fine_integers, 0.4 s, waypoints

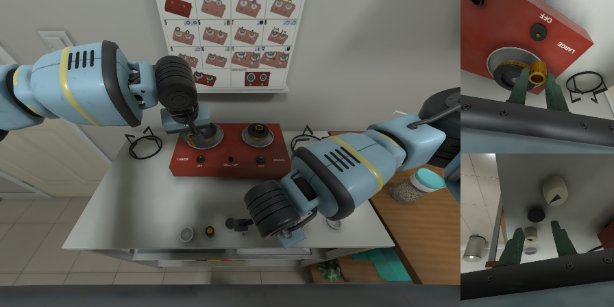R 350 -150 43, 17 -41 -90, 93 37 1, 44. L 571 117 151, 33 9 -94, -25 97 0, 26. Base. Head 0 50. Camera 219 0 485, 64 0 -76, 0 -100 0
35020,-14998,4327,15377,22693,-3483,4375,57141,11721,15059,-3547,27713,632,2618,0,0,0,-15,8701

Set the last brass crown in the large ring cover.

35071,-14997,4333,15377,22716,-3492,4375,64438,9969,15077,-364,27850,143,2010,-19,-19,1,-15,8676
